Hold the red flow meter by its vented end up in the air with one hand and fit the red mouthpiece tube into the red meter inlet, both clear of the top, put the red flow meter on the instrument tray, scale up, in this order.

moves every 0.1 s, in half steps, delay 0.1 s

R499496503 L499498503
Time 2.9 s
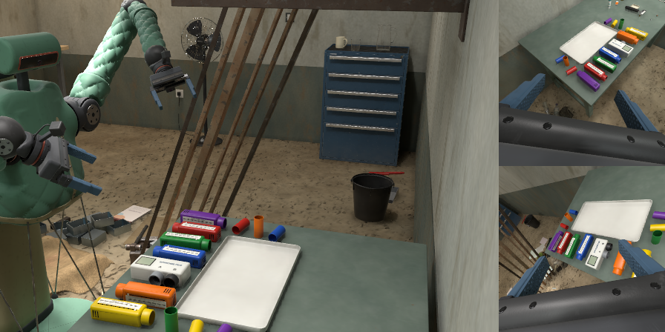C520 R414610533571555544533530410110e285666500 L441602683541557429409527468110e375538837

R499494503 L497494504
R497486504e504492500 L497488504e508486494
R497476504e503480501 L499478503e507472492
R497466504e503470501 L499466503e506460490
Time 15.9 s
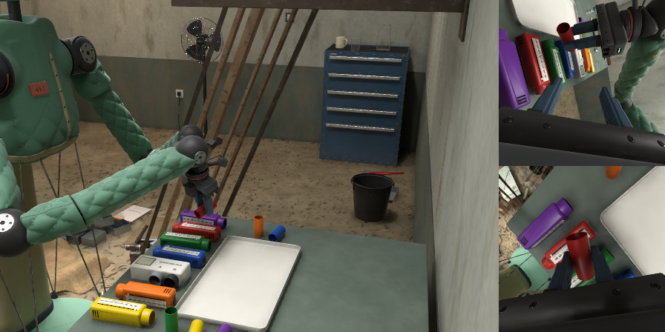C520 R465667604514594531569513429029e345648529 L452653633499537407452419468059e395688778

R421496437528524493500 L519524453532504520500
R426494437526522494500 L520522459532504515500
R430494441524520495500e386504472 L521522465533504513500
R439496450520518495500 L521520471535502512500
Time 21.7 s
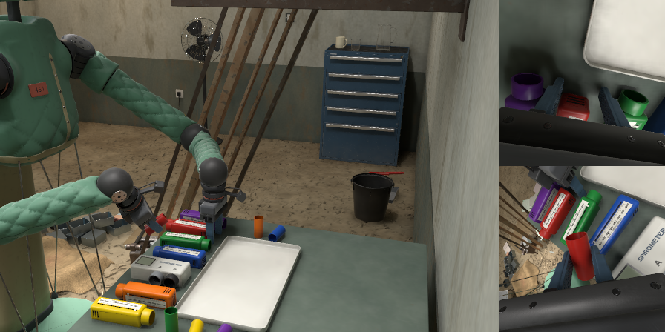C520 R438666581534577553549534420029e300647516 L475693613500600500470500404056e447649736

L498496505500506500500
L494494510498506501500
L486494512498506501500
L478496513
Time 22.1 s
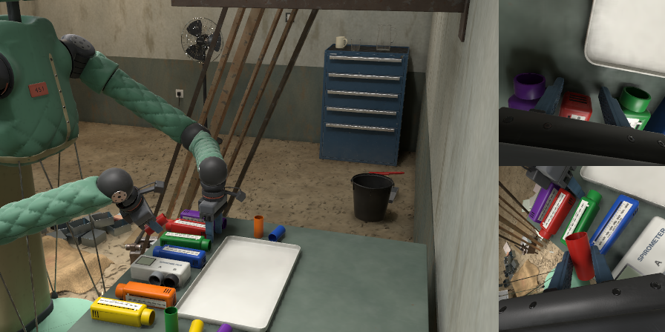C520 R438666581534577553549534420029e300647516 L474692614500600500466499406056e447649738

L474498511500502500500
L478498509
R499498503 L482498509
L488498508500500500460
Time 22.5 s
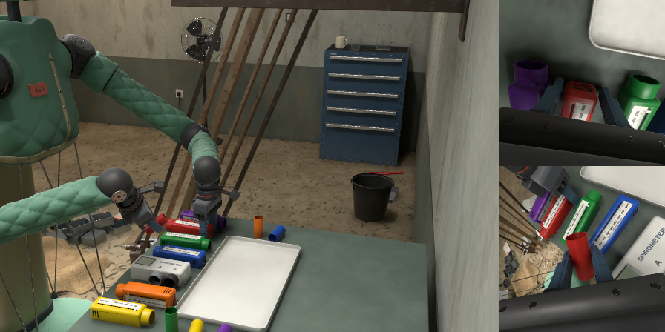C520 R438666581534577553549534420029e300647516 L469692616500600500466500406056e447650740

L496498506500500500460
R499496503 L500496504500500500460
L499496503500500500460
L499496503500500500490
L499496503500500500490
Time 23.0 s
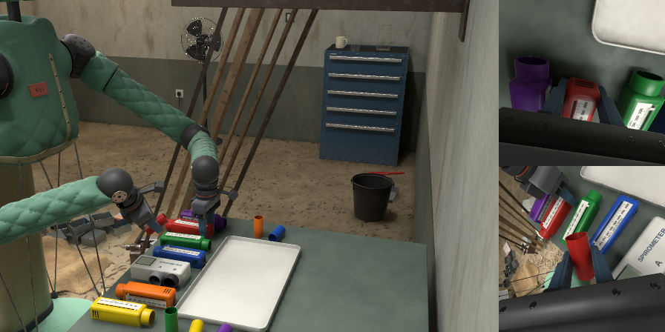C520 R438666581534577553549534420029e300647516 L469692617500600500466500406044e447650741

L499496503500500500490
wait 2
R494494505504504500500 L498474501
R488492508509508500500 L498450501
R483490511512510501500 L499424503
R480490514516512501500 L500410500e529454486
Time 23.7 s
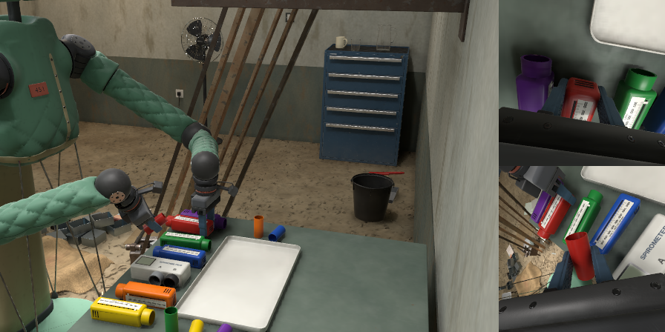C520 R436665581536575555546537419029e296648516 L469686617500600500466500406044e449647741

R477488516519514502500 L508402485496496496500e539434480
R476488514519516502500 L515406468493490490500
R479488513519514502500 L521412453490486485500
R481490512516512501500 L527416442486484480500
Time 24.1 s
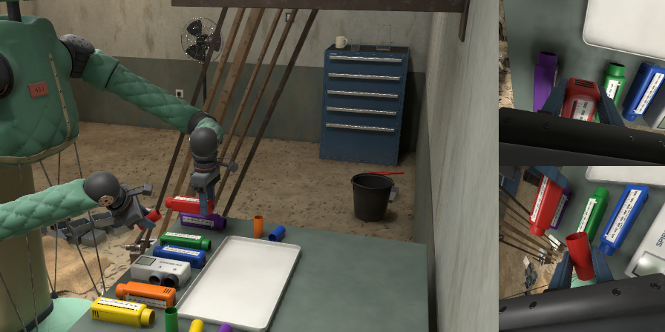C520 R431663584542568561536549421029e288648517 L471665611506600496470498405044e456635736

R485492510513512500500 L531422437484484477500
R485492510512510501500 L533424432483482475500
R488492508509506500500 L529428432483480475500
R492494506505504502500 L523434435483482475500
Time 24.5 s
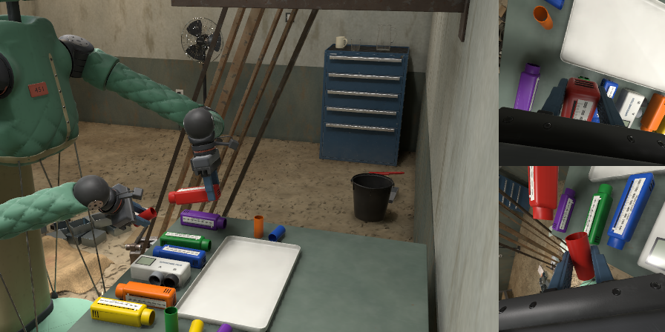C520 R428662586546562564530557424029e282649518 L478649597524596487482491402044e458627725

L504446437484484477500
R497496504 L481464449486486480500
L459492471491490487500e502482472
L449512492e506480490
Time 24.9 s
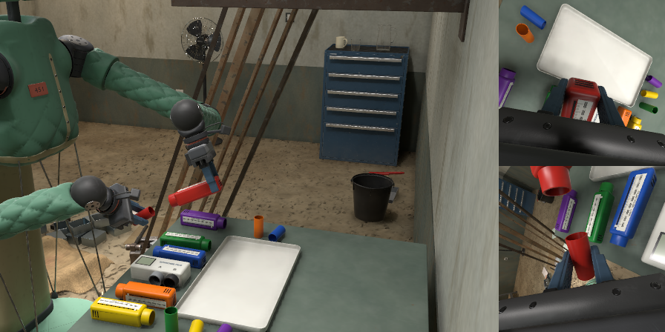C520 R428662586546561564528559424029e282649518 L477640584540589480492482402044e458623717

L456514502e499498494
L468512503
L481504503
hold
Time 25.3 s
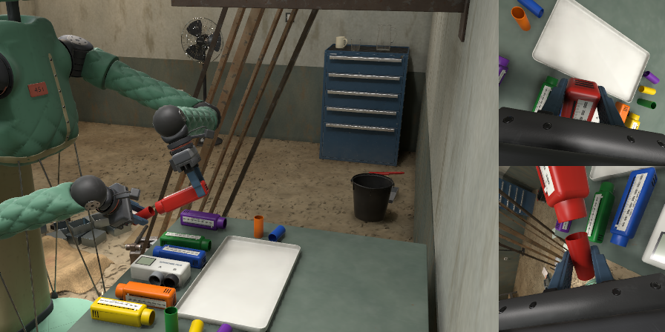C520 R428662586546561564528559424029e282649518 L469643583542589480493482402044e458623717

hold
hold
R501496502
R504492500
R506490499
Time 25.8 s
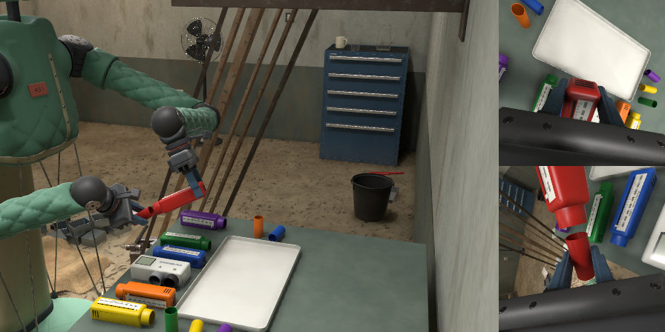C520 R428662586546561564528559424029e283649518 L469643583542589480493482402044e458623717

R506490499
R507492501
R510492502
R510492502
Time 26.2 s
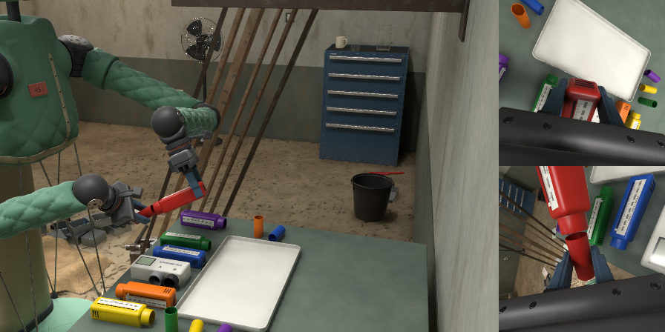C520 R430660586546561564528559424029e285649518 L469643583542589480493482402044e458623717

R507496505
R505498506499498503500
R504494503497494508500
R502490499495490512500
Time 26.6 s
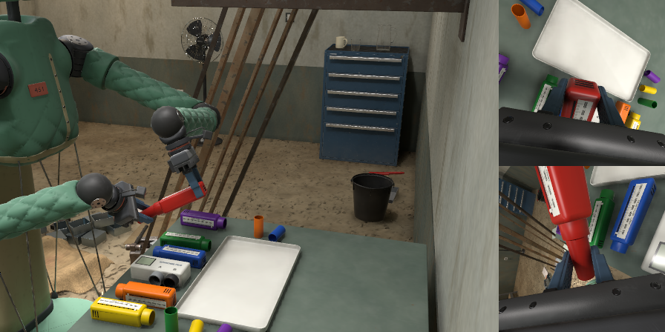C520 R432660586544562565528559424029e288649518 L469643583542589480493482402044e458624717

R499490498494488514500
R501490497495490512500
R504490498496494509500
R507490501
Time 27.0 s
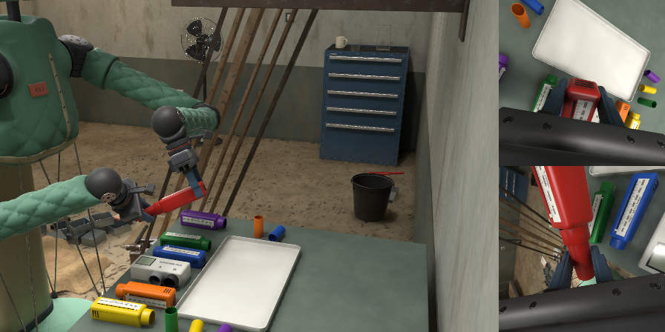C520 R432659585533568565529559424029e295647516 L469643583541589480493481402044e458623717

R510488502
R510490502
R512490501
R513488500
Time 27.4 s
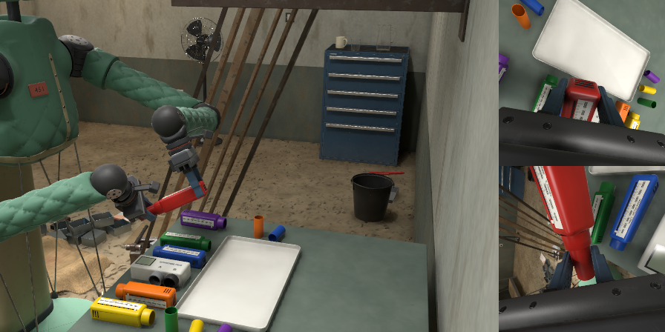C520 R434658585531569565528559424029e298647516 L470643583542589480493482402044e458623717

R514488502 L492502502501502502500
R514486502 L490502503
R514486502
R497496504500500500500 L497496504500500500500
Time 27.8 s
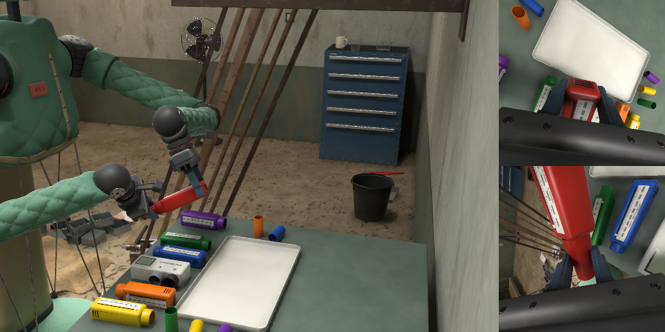C520 R435657585531569565528559424029e300647517 L470643584542589480493481402044e458623717

R495498503
R496498502
hold
hold
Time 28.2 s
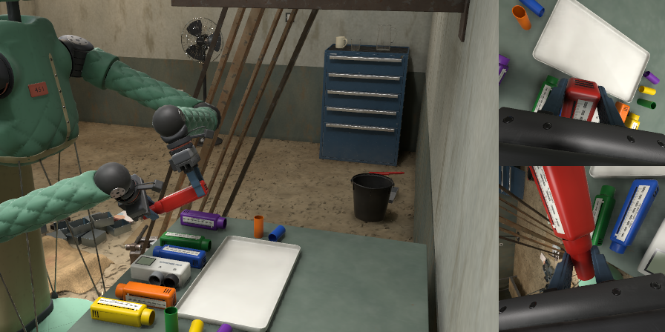C520 R435657585531569565528559424029e300647516 L470643584542589480493481402044e458623717

hold
R496496502501502497500
R496496500
L499496503
R496496502
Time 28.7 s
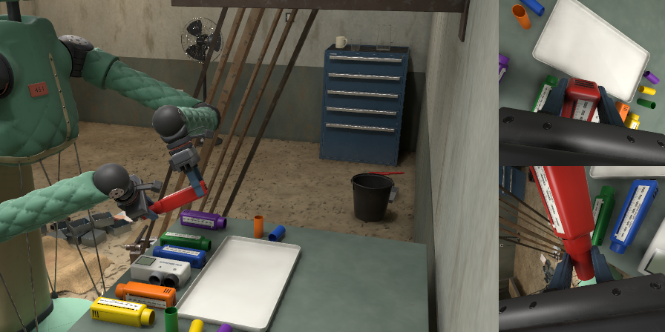C520 R435657585532569565528559424029e299647516 L470643583541589480494481402044e458623717

hold
hold
R499496503
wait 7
R499496503500500500519
hold
hold
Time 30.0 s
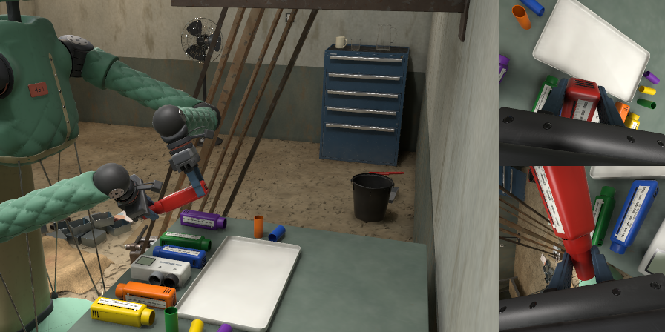C520 R435657585532569565528559424046e299648517 L470643584542589481493482402044e458623717

hold
hold
R491490496
R482480482
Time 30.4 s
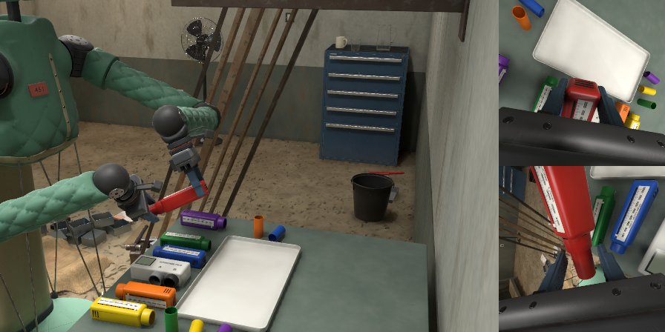C520 R434657585532569565528559424048e298647516 L470643584542589480493482402044e458623717

R471468470
R462460461
R453466463 L506500499499496503500
R443474471 L522504496499490507500
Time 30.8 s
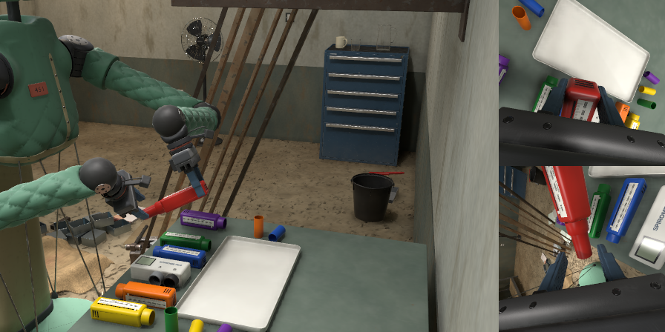C520 R427650577532569565528559424048e289639511 L471643583541589481495481402044e458623716

R441482480 L538510490502484513500
R447492488 L549514487501480515500
R456496493 L560518486502474517500
R470496497 L562518485501472520500
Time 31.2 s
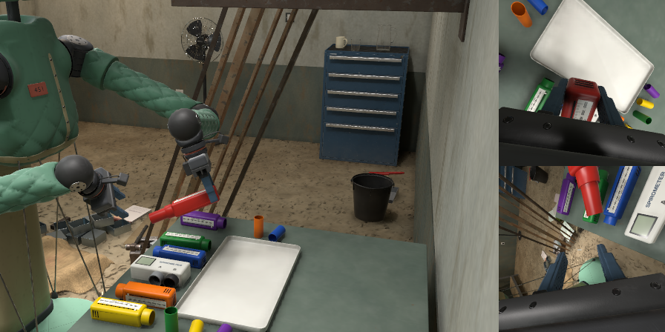C520 R415648573532569565528559424048e276630508 L481647580533594488512483402044e457624710

R480498501 L563520482501472520500
L563518482500472518500
L564518481500472518500
L563520479501472520500
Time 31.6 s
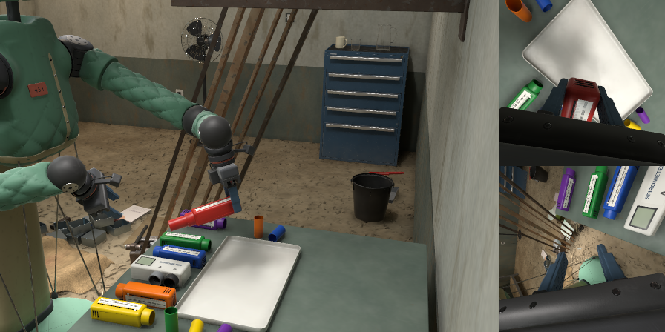C520 R413648573532569565528559424048e274628507 L496652575520598495535488407044e454622699

L562530480501472520500
R496496502 L560538481500474518500
L559552484502474517500
L553566485501476515500
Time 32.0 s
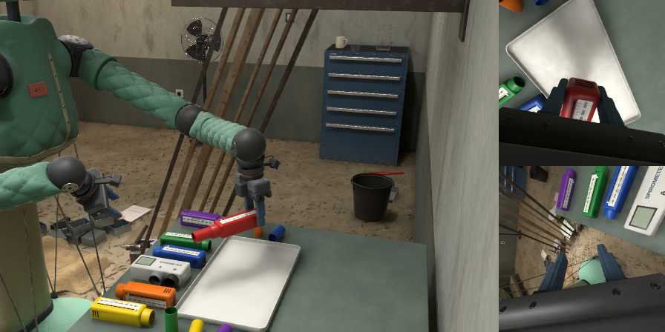C520 R413648573532569565528559424048e274628507 L511664570504600500557498418044e449617684

L538578490500484509500
L519582497500490504500
R499496503 L505578502
L500568504
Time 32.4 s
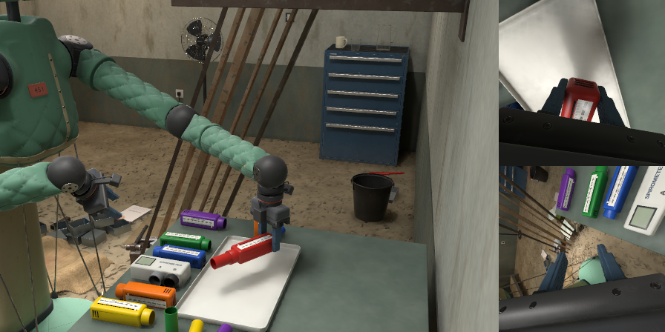C520 R413648572532569565528559424048e274628507 L516680568500600500562500422044e443616674

L496552506
L494538505
L496524504
L496514504
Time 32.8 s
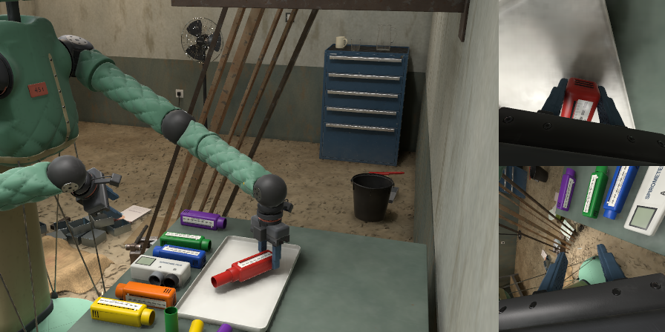C520 R413648573532569565528559424048e274628507 L516690568500600500562500421044e441619671

L496506504
L496500504498500501500
hold
hold
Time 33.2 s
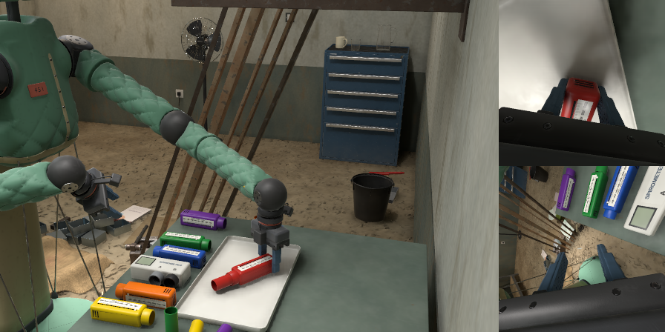C520 R413648573532569565528559424048e274628507 L516692568500600500562500421044e440619671

L496496504500500500518
hold
hold
hold
L496488506500500500518
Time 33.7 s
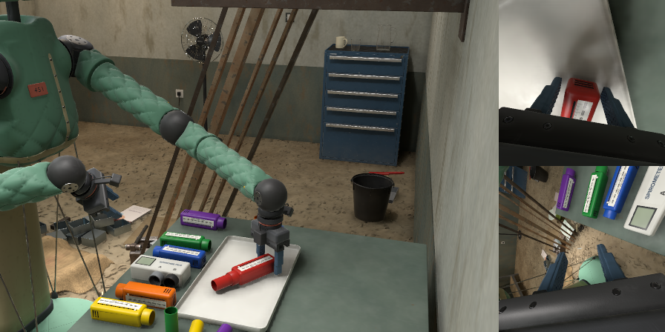C520 R413648572532568565528559424048e274628507 L516692568500600500562500421062e440619670

L496472506
L496452504
L496432504
L497416504e501468488
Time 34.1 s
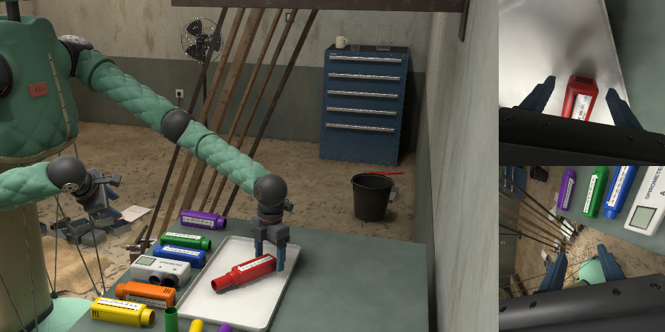C520 R413648573532568565528559424048e274628507 L516683569500600500562500421080e443617673

L497406504e502464481
L497406504
L497410504
L496416502
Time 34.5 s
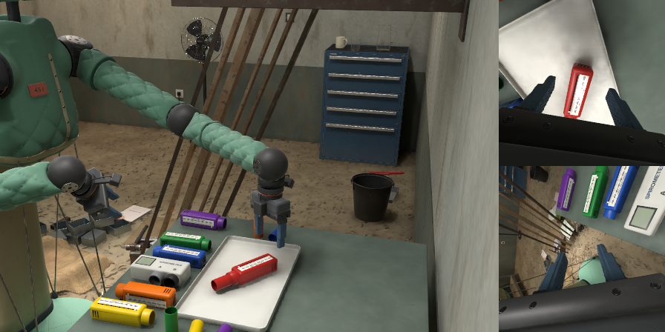C520 R413648573532568565528559424048e274628507 L516663569500600500562500421080e447612676

L496430502
L497440504
L498454505
L498470505
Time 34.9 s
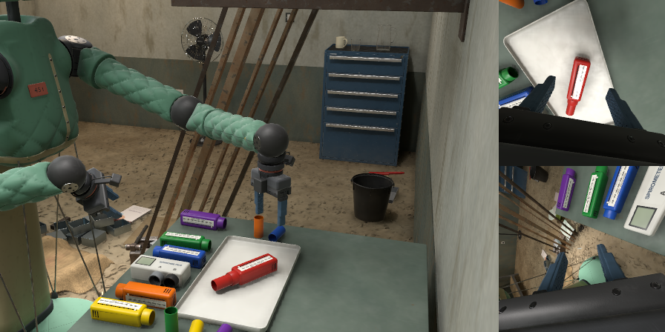C520 R413648573532568565528559424048e274628507 L516652568500600500562500421080e449606677

L497482504
hold
hold
hold
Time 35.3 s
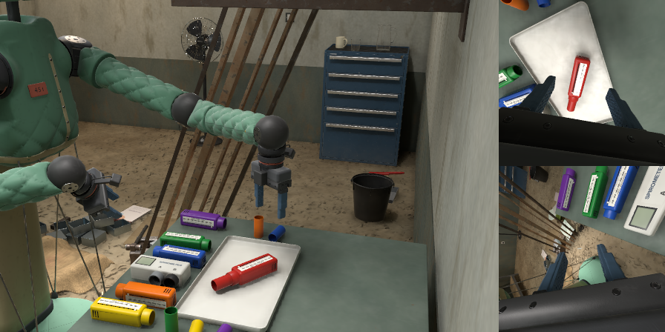C520 R413648573532568565528559424048e274628507 L516649568500600500562500421080e449606677

hold
hold
hold
hold
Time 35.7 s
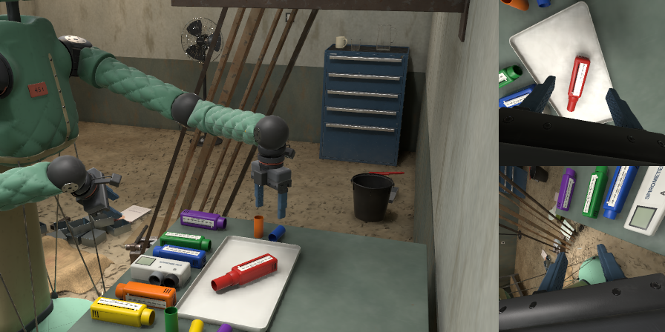C520 R413648573532569565528559424048e274628507 L516649569500600500562500421080e449606677

hold
hold
hold
hold
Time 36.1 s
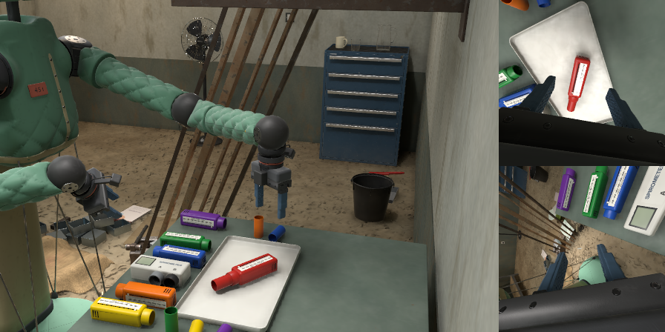C520 R413648573532569565528559424048e274628507 L516649569500600500562500421080e449606677

done
